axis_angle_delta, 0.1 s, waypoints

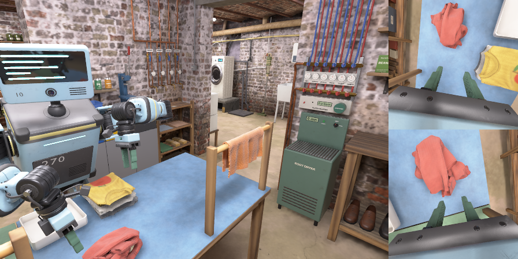R 645 -149 966, 17 21 -96, 98 0 17, 40. L 521 111 1072, 26 -11 -96, -97 0 -26, 50. Base. Camera 1234 -276 1478, -66 68 -32, 72 69 1

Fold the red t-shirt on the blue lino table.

right position: -0.1 0.3 -0.4; gripper: 3.7
left position: 0.0 0.0 0.0; rotation: 0.09 -0.77 -0.63 0.6
base: 0.0 0.0 0.0
